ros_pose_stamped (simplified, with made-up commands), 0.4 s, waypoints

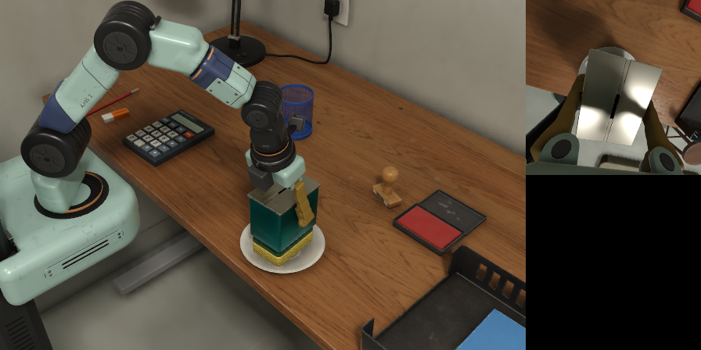R 329 -215 109, 23 2 -97, 9 -100 0, 76. Camera -195 -763 783, 51 59 -63, 75 -66 -1
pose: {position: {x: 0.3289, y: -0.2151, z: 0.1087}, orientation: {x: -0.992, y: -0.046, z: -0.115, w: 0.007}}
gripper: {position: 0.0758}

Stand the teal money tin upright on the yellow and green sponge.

pose: {position: {x: 0.3283, y: -0.2144, z: 0.0948}, orientation: {x: -0.992, y: -0.047, z: -0.117, w: 0.007}}
gripper: {position: 0.0999}
